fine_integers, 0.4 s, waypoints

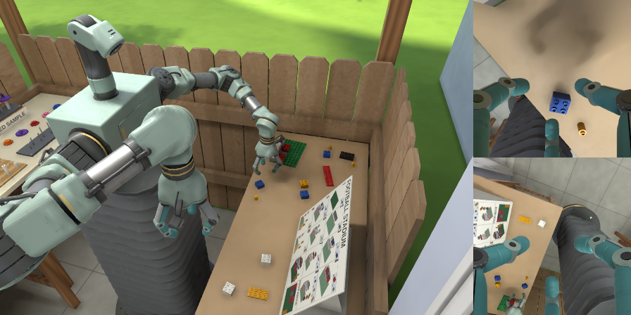R 383 -269 481, 0 0 -100, -98 17 1, 60, tips 0 -38 146, 33 19 147, -33 19 146. L 382 387 71, -4 1 -100, 100 -4 -4, 60, tips 0 38 146, 33 -19 147, -33 -19 146. Base. Camera 633 -645 1014, -27 72 -64, 95 31 -5
38263,-26915,48081,20186,-24034,-66,5990,0,-3796,14622,3262,1895,14659,-3315,1890,14619,38203,38713,7070,-22381,-21604,356,6018,0,3815,14643,3279,-1913,14658,-3309,-1899,14615,0,0,0

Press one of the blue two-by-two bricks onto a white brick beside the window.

38282,-26927,48072,20191,-24043,-85,6011,0,-3742,14620,3362,1842,14655,-3320,1901,14612,37646,34528,5866,-28547,-13079,40,6025,0,3826,14655,3308,-1924,14678,-3363,-1939,14635,-1,-3,2
